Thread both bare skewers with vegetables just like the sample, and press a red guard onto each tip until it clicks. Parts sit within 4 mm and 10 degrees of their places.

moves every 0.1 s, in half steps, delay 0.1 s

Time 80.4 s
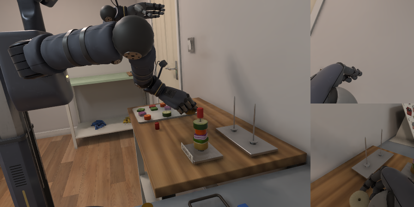C516 R533561439552576540562498422023t515520624i515571625m506544568r490540560l479540554e489494370 L508462496585531458449536422096t515512623i521394624m504394625r487393622l472396602e442509557

R559446448e470470451
R559446448m500500497r500501498l500501498
R558444448
R560448447
R561452445m500501499r500501499l500501499
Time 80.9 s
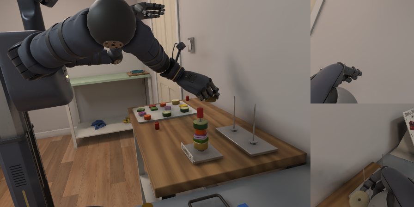C516 R550546424552576540563498422023t515520624i515571625m506544564r490541557l478541552e481487356 L508462496585531458449536422096t515512623i521394624m504394625r487393622l472396602e442509557

R558462448
R552476456
R541488467r499501499
R526496478
R512500487
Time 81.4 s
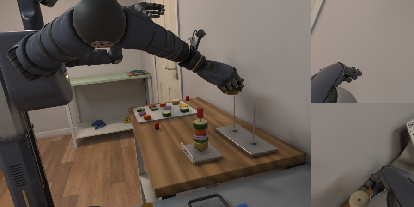C516 R564538412552576540562498422023t515520624i515571625m506545563r490542556l478542551e476486350 L508462496585531458449536422096t515512623i521394624m504394625r487393622l472396602e442509557

R504502495
hold
hold
hold
R499506502e500496500
R499514502e503498503
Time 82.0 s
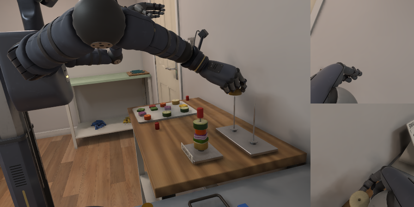C516 R565539411552576540562498422023t515520624i515571625m506545563r490542556l478542551e476487349 L508462496585531458449536422096t515512623i521394624m504394625r487393622l472396602e442509557

R499518502e503502503
R499522502
R500534500
R500546500
R498558499
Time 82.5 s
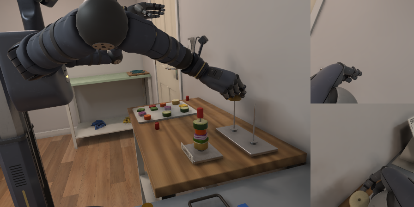C516 R565545411552576540562498422023t515520624i515571625m506545563r490542556l478542551e477488351 L508462496585531458449536422096t515512623i521394624m504394625r487393622l472396602e442509557

R500564500
R499566502
R499562502e512518513
R500554500
R498544499
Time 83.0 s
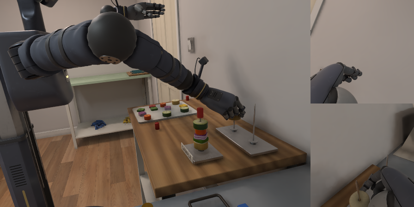C516 R565562411552576540562498422023t515520624i515571625m506545563r490542556l478542551e480494354 L508462496585531458449536422096t515512623i521394624m504394625r487393622l472396602e442509557

R498530499
R500518500
hold
hold
hold
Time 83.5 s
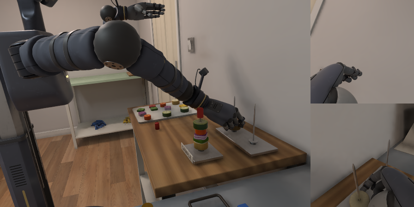C516 R565570411552576540562498422023t515520624i515571625m506545563r490542556l478542551e482498355 L508462496585531458449536422096t515512623i521394624m504394625r487393622l472396602e442509557

hold
R500502500t500509499i501491499r500501500
Rt500503500i500497500r500501500
Rt500499500i500501500r500499500
R496498499t500498500i500502500r500499500
R488484491t500497500i500503500
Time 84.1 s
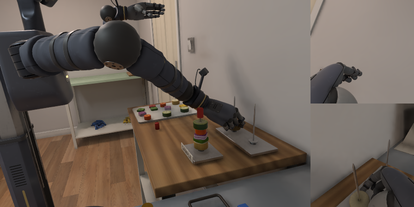C516 R565570411552576540562498422025t515519625i515572626m506545563r490543556l478542551e482498356 L508462496585531458449536422096t515512623i521394624m504394625r487393622l472396602e442509557

R477468487t500496500i500504500
R457456496500492500500t500493500i500508500m500499505r500500503l500498504
R443452514500482500500t500496500m500498507r500499504l500499503
R437466544500474500500m500498508r500499507l501498506
R440484569500468500500m500500506l501500503e491506490
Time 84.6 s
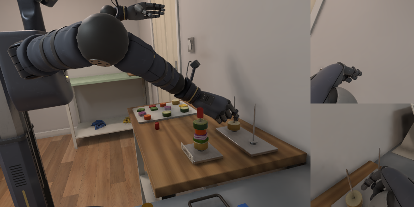C516 R556561411550576543567498426035t515512624i515580626m506543567r490541559l478540553e476495347 L508462496585531458449536422096t515512623i521394624m504394625r487393622l472396602e442509557

R445492579500466500500m500501504r500499504l500500503
R446494582500466500500m500501503r500500502l500500502
R444494581502464501500r500500502
R442494580502464501500r500500502
R442496580500466500500l501500501e517494522
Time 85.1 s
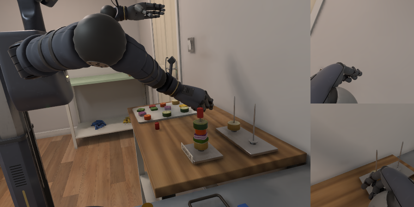C516 R539558433534576556587498451035t515512624i515582626m506543574r490540565l478540558e476495347 L508462496585531458449536422096t515512623i521394624m504394625r487393622l472396602e442509557

R444500581500464500500e520492530
R444506581500464500500e521498528
R445510579500466500500l500499501e521520528
R445514579502466501500
R445518579502464501500
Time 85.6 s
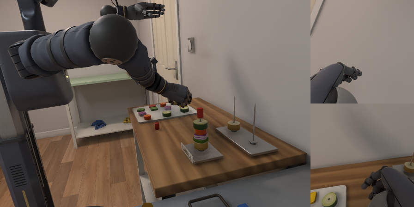C516 R522559455513576564598498482036t515512624i515582626m506543574r490540566l479539559e481496355 L508462496585531458449536422096t515512623i521394624m504394625r487393622l472396602e442509557

R446518580500464500500
R446522580500466500500
R444522581500466500500e524528548 Le500500500
R445520577500466500500e520536547
R453518569500470500500e516536545
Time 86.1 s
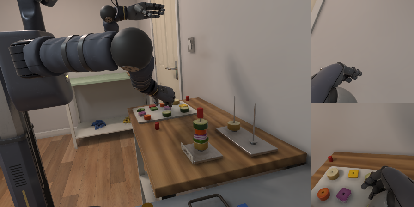C516 R506565478491576565599498516036t515512624i515582626m506543574r490540566l479539560e488502367 L508462496585531458449536422096t515512623i521394624m504394625r487393622l472396602e442509557

R460516557502474501500e513522542
R471510540502482501500e509514527
R484506524500490500500e504514517
R492502510
hold
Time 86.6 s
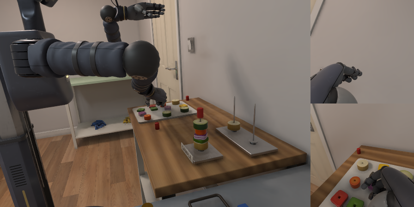C516 R496568492478575562593498536036t515512624i515582626m506543574r490540566l479539560e492508377 L508462496585531458449536422096t515512623i521394624m504394625r487393622l472396602e442509557

hold
R500500500
R499502502t500504500i500496500
R497512507t500505500i500495500
R496522511e499530508
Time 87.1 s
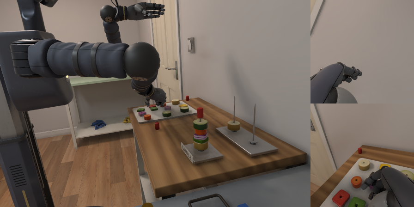C516 R496569492478575562593498536033t515514625i515580626m506543574r490540566l479539560e492508377 L508462496585531458449536422096t515512623i521394624m504394625r487393622l472396602e442509557

R496524511t500504500i500494500e497536507
R496522509t500504500i500493500e496534505
R499520504501498498500t500504500i500493500
R500516500t500504500i500493500
R500508500500500500500t500504500i500493500
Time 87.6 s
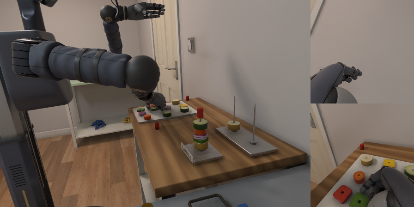C516 R495575495477575562593497537022t516520625i515571626m506543574r490540566l479539560e491516379 L508462496585531458449536422096t515512623i521394624m504394625r487393622l472396602e442509557

Rt499500500i500497500
Rt499504499i501494498m500500499r500500499l500500499
Rt499509498i502490497m500500497r500500497l501500498
R498502499t499513498i502488497l501500497
R498482499t498512498m500500497r500500497
R504458495500504500500t499513497m500500497r500500497l501501497
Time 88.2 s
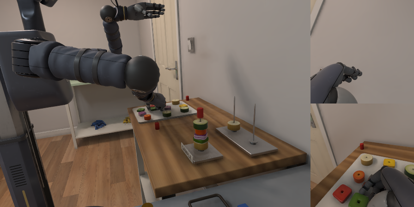C516 R495575494477575562593498537019t516521624i516567625m506544572r490540564l479539557e491517379 L508462496585531458449536422096t515512623i521394624m504394625r487393622l472396602e442509557

R521446474500514500500t500508499i500492498m500500497r500500497
R537450450500526500500t501505500i500495499m500500497r500500497l500500498
R548458435500534500500m500500497r500501498l500501498e486476449
R552468430500536500500t502506499i501494499e484480455
R554474431500536500500l500501499e482486458
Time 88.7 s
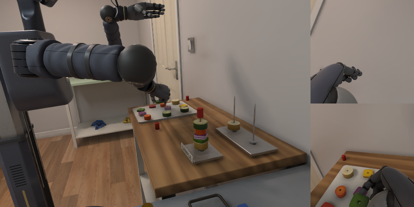C516 R504562483491575565599498517020t515521625i515567626m507544567r490540560l479540554e489510371 L508462496585531458449536422096t515512623i521394624m504394625r487393622l472396602e442509557

R553474433500536500500t502508498i501493498r500501499e483486463
R553474433500536500500t501506499i501494499m500501499
R553474433500536500500
R553474433498536499500t500505499
R555472434498538499500m500500501
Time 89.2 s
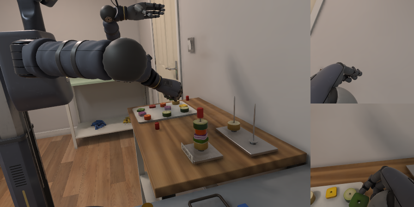C516 R520555464514575564598498482020t516521624i515568626m507545565r490542559l479541553e484506359 L508462496585531458449536422096t515512623i521394624m504394625r487393622l472396602e442509557

R555474434500538500500t500506499
R552474435500536500500t500506499
R553474433500536500500e492482488
R555474434500536500500
R555474434498538499500
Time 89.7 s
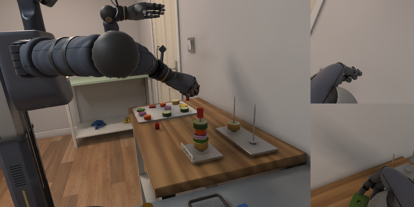C516 R536547445535575556586498449020t516521624i515568626m507544566r490542559l479541553e481503354 L508462496585531458449536422096t515512623i521394624m504394625r487393622l472396602e442509557

R552474435498538499500
R554476435500536500500
R554480435500536500500
R555486434500536500500
R554490435500536500500
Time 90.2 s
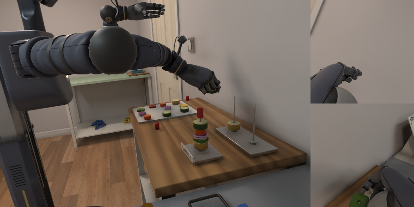C516 R552541426552575540563498422020t516521624i515568626m507544566r490542559l479541553e480500352 L508462496585531458449536422096t515512623i521394624m504394625r487393622l472396602e442509557

R549494442498534499500
R543500453498528499500
R531502465500520500500
R517502479500512500500t502506499i500494498r500500501l500500501
R506500490
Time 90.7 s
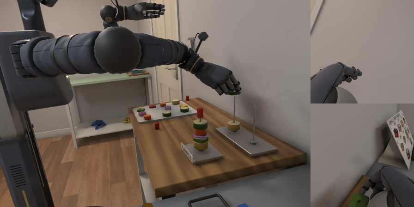C516 R563541412560576525541498409020t516521624i515568626m507544566r490542559l479541553e482501355 L508462496585531458449536422096t515512623i521394624m504394625r487393622l472396602e442509557

hold
hold
hold
R502508501
R502516501t499506499e504500501
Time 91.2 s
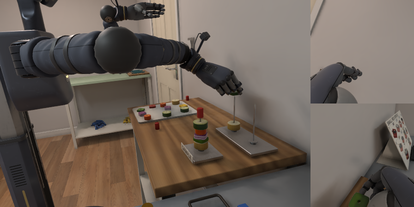C516 R564541411561576525540498408020t517521624i515568625m507544566r490541560l478541554e482501355 L508462496585531458449536422096t515512623i521394624m504394625r487393622l472396602e442509557

R502520501e503502503
R500524500e503504503
R500538500
R500552500
R498562499500502500500
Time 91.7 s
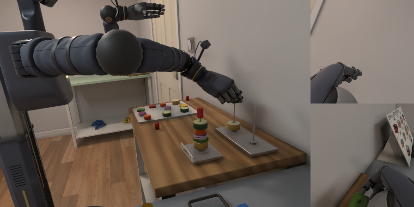C516 R564549411561576525540498408020t516521624i515568625m507544566r490541560l478541554e482502356 L508462496585531458449536422096t515512623i521394624m504394625r487393622l472396602e442509557

R500564500
R500558500
R500546500
R498530499
R498518499
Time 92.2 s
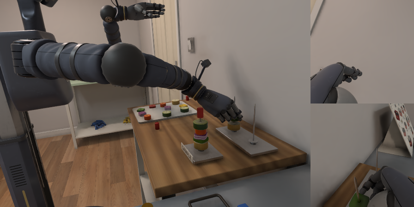C516 R564564411561576524539498408020t516521624i515568625m507544566r490541560l478541554e483508358 L508462496585531458449536422096t515512623i521394624m504394625r487393622l472396602e442509557

R500508500
hold
hold
R500500500t500504499i500496499
R500502500t500501500i500499500
Rt500499500i500501500
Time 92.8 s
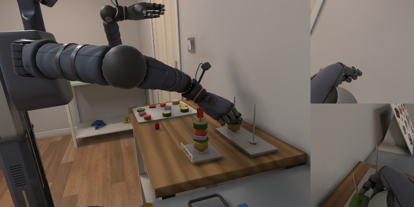C516 R564566411561576524539498408020t516521624i515568625m507544566r490541560l478541554e483509359 L508462496585531458449536422096t515512623i521394624m504394625r487393622l472396602e442509557

R496498500t500498500i500502500
R486484497t500497500i500503500
R473468491t500496500i500504500
R451458498t500493500i500510500m500499503r500500502l500500502
R432460514t499496500m500499505r500499504
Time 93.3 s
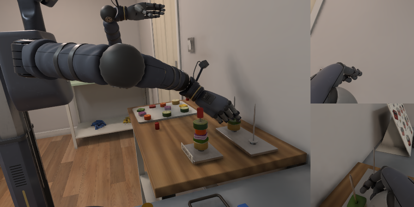C516 R562563410561576524539498408026t516517624i515571625m507544566r490541560l478541554e482508356 L508462496585531458449536422096t515512623i521394624m504394625r487393622l472396602e442509557

R425478537m500500506r500499505
R423500557499500502500m500500504r500499503l500500502
R424512566m500500503r500500502
R423512568499498502500l500500502e527504550
R421512568l501499502e533486558
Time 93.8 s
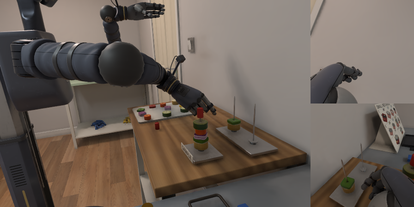C516 R541559421560576524540498408034t515513624i515580625m507544573r490540565l478540557e483508358 L508462496585531458449536422096t515512623i521394624m504394625r487393622l472396602e442509557

R422510566499500502500r500500501e536472571
R425510565e536468583
R426510565499500502500e533466591
R424512566e526464601 Le500502500
R422512566e521466610
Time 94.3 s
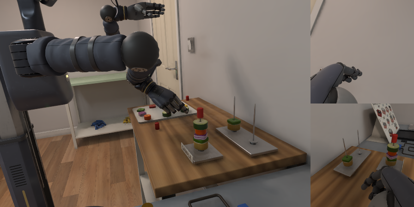C516 R520562439560577524540498408034t515513624i515580625m507543574r490540566l479539559e492502378 L508462496585531458449536422096t515512623i521394624m504394625r487393622l472396602e442509557

R425510565499500504500e511460618
R425508565e501462621
R424510566e493470620
R422512566e483480618
R425510565499498502500e472488614
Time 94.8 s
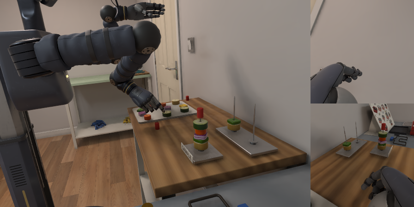C516 R499565457559577524540497409034t515513624i515580625m507543574r490540566l479539559e494492411 L508462496585531458449536422096t515512623i521394624m504394625r487393622l472396602e442509557

R425510563e468500601
R435508556500500504500e476536570
R445508545e483548547
R462506530
R477504519
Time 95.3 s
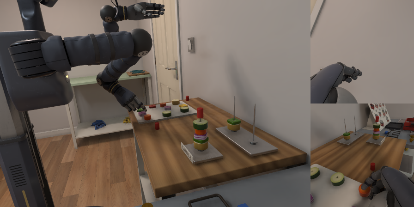C516 R480567473557579523540498409034t515513624i515580625m507543574r490540566l479539559e488497435 L508462497585531458449536422096t515512623i521394624m504394625r487393622l472396602e442509557

R490502509
hold
R500500500
hold
R502500501t500504500i500496500
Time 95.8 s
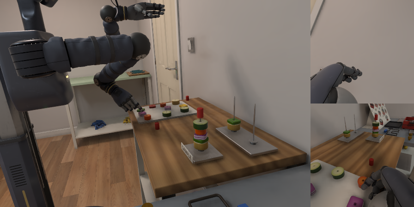C516 R477568476557579524541498409034t515513624i515580625m507543574r490540566l479539559e486498439 L508462496585531458449536422096t515512623i521394624m504394625r487393622l472396602e442509557

R507510503t500505500i500495500
R513520505t500505500i500495500e504520495
R513524505t500504500i501495500e502528494
R510522502t500504500i501495500e502526494
R504518500t500504500i500495500e501518496
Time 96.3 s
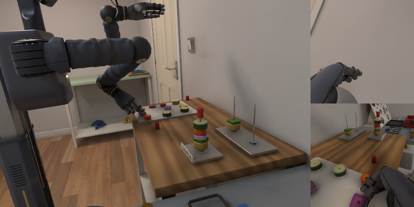C516 R479572477557579524541498409025t515519624i515574625m507543574r490540566l479539559e486502438 L508462496585531458449536422096t515512623i521394624m504394625r487393622l472396602e442509557

R500514500t500504500i500495500e501514498
R500508500t500504500i500495500
R500502500t500504500i500495500
Rt500502499i500497499
Rt500506499i501493498m500500499r500500498l500500499
R500496500t500510498i501490497m500500497r500500497l500500497
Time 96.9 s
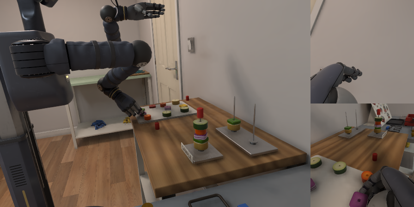C516 R480575477557579524541498409019t515522624i515569626m507543574r490540566l479539559e487505437 L508462496585531458449536422096t515512623i521394624m504394625r487393622l472396602e442509557

R500478500t500512498i501490498
R504460495t501512498i501489498m500500497r500500497e501462496 Le500502500
R526450478m500500497r500500497l501501498e510444474
R550448462498502499500m500500497l501501498e513416458
R568456448500506500500m500500497r499500497l500501498e507400449
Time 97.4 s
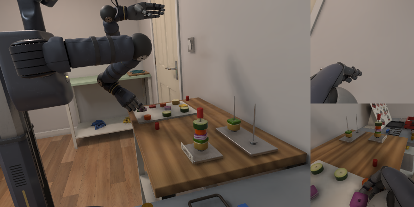C516 R482567475557579524541498409017t515524624i515568626m507544570r491540562l479540556e488497434 L508462497585531458449536422096t515512623i521394624m504394625r487393622l472396602e442509557

R575464442500506500500e510418433
R578468441500504500500m500500497r500500497l500500498
R578470441500504500500
R578470441500506500500m500500497r500501498l500501498
R576470440498506499500
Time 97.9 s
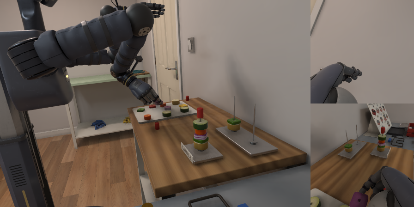C516 R502557459558579521537498407017t515523624i515568626m507544566r490540558l479541553e491478415 L508462496585531458449536422096t515512623i521394624m504394625r487393622l472396602e442509557

R576470440498506499500
R577470443500506500500i502489497m500501499r500501499l500500499
R577470443e492492419
R578470441500504500500
R577470438500506500500m500501499r499501499
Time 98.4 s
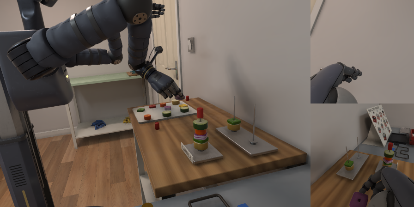C516 R524549443559579518532498405018t515523624i515567625m507544563r490542557l478542551e490473392 L508462496585531458449536422096t515512623i521394624m504394625r487393622l472396602e442509557

R576470440501506498500
R577472443499504497500e491514442
R578474441498504499500e491520447
R578482439500506500500e492522456
R578486441501506498500e494522465
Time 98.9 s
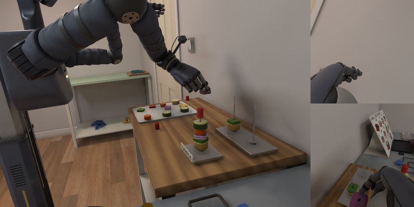C516 R546541426559579515528497404018t515523624i515567625m507545562r489542556l478542551e487474375 L508462496585531458449536422096t515512623i521394624m504394625r487393622l472396602e442509557

R568494448501504498500e499530471
R556498456500504500500e500528478
R541502469
R525502482
R510500491
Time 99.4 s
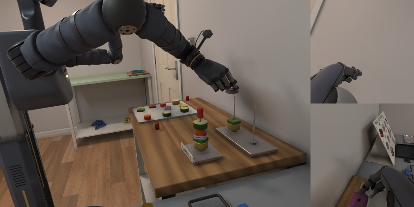C516 R563540413560579513524498403018t515523624i515567625m507545562r489542556l478542551e486481368 L508462496585531458449536422096t515512623i521394624m504394625r487393622l472396602e442509557

R501498498499500497500
hold
hold
hold
hold
R499508502
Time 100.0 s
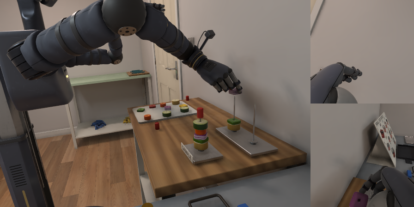C516 R564540411561579513524497403018t515523624i515567625m507545562r489542556l478542551e486481368 L508462496585531458449536422096t515512623i521394624m504394625r487393622l472396602e442509557

R499516502
R499520502
R499522502
R498530499
R498542499
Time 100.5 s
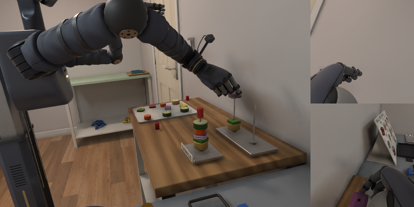C516 R564544412561579513524497403018t515523624i515567625m507545562r489542556l478542551e487483368 L508462496585531458449536422096t515512623i521394624m504394625r487393622l472396602e442509557

R500554500t502512497r500501500
R500562500
R500558500
R499548502
R499532502
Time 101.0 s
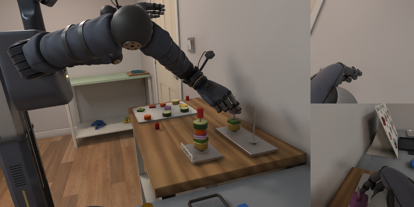C516 R564558412561579512524497403018t516524624i515568625m507545562r490543556l478542551e489490371 L508462496585531458449536422096t515512623i521394624m504394625r487393622l472396602e442509557

R500518500
hold
R500502500
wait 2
Rt500505499i500494499
R500500500t499500500i500499500
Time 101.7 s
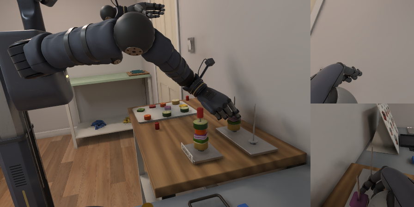C516 R564563412561579513524497403018t516524624i515568625m507545562r490543556l478542551e490492372 L508462496585531458449536422096t515512623i521394624m504394625r487393622l472396602e442509557

Rt500499500i500502500
R497498501t500498500i500503500
R486484499t501497500i501504500
R473468498t500492500i500508500m500499503r500499502l500499501
R454458512502496501500t500494500m500499506r500500504l501497503
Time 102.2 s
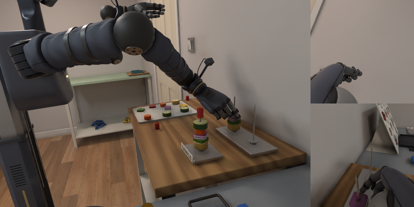C516 R563562412561579513524497403022t516521624i515571626m507545562r490543556l478542551e489491371 L508462496585531458449536422096t515512623i521394624m504394625r487393622l472396602e442509557

R442458533502492501500r500499504l501498505e490472487
R443478557500488500500m499500506r501497504e501478513
R449502579501482498500m499500505r500498504
R452514588501480498500m500499505r500499504l500500502
R452514588500482500500r500501503
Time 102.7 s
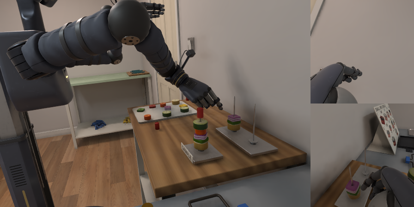C516 R549555424559578519533498406031t515515624i515578626m506544571r490540562l478539556e488486371 L507462496585531458449536422096t515512623i521394624m504394625r487393622l472396602e442509557

R452512586500482500500r500500502l500500502
R451512586503480499500m500500501r500500502
R450512588503480499500l501500502e514506557
R450514588500480500500e513504565
R452514586500482500500e510506566
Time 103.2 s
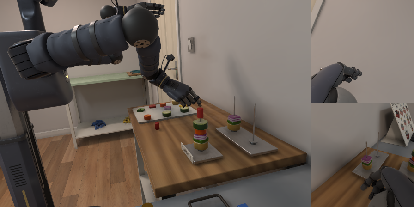C516 R535559448556577531550498413031t515515624i515578626m506543574r490540566l478539558e493488386 L508462496585531458449536422096t515512623i521394624m504394625r487393622l472396602e442509557

R452512586503482499500
R452512586503480499500
R452512586501480498500
R452512586501480498500
R451512586502480501500
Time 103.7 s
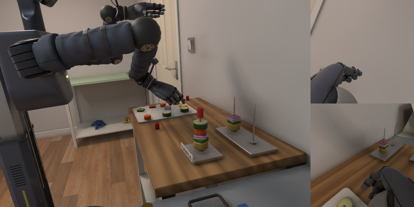C516 R522562473550576541565498424031t515515624i515578626m506543574r490541566l479539559e495491405 L508462496585531458449536422096t515512623i521394624m504394625r487393622l472396602e442509557

R451510586502482501500
R453512585501482498500
R459510576501482498500
R464508563503486499500
R475506542502490501500
